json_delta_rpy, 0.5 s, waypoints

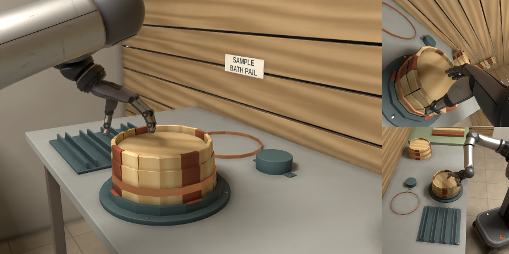R 511 -125 133, 6 -13 -99, 43 -89 15, 81, tips 12 -11 103, 18 89 104, 3 89 105, -11 90 102. Base. Camera -98 -646 380, 82 50 -29, 52 -85 0

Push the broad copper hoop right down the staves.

{"arm": {"position": {"x": 4.0, "y": -9.3, "z": -16.9}, "thumb": {"thumb_x": 0.0, "thumb_y": -0.1, "thumb_z": 0.6}, "index": {"index_x": 0.0, "index_y": -0.7, "index_z": 0.8}, "middle": {"middle_x": 0.0, "middle_y": 0.2, "middle_z": 0.0}, "ring": {"ring_x": 0.1, "ring_y": 0.0, "ring_z": 0.0}}}
